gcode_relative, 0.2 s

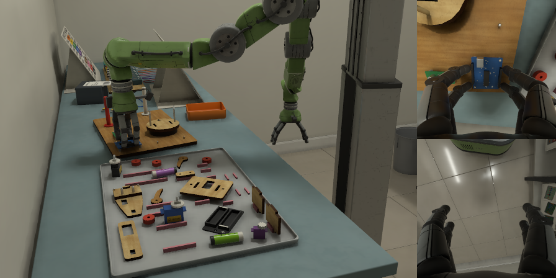R 71 -458 601, 0 0 -100, 99 13 0, 126, tips 18 -74 147, 18 74 147, -18 74 147, -18 -74 147. L 629 192 861, 1 1 -100, -47 88 0, 56, tips 18 36 146, 18 -36 146, -18 -36 146, -18 36 146. Base. Camera 284 1371 1314, 8 -93 -36, -100 -7 -3

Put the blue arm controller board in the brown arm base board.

T2 G91 G1 X-0.5 Y0.0 Z14.5 A0.0 B0.0 C0.0 S64.2
T2 M100 (thumb) -0.2 4.8 0.0
T2 M100 (index) 0.0 -4.9 0.0
T2 M100 (middle) 0.0 -5.0 0.1
T2 M100 (ring) 0.0 4.7 0.0
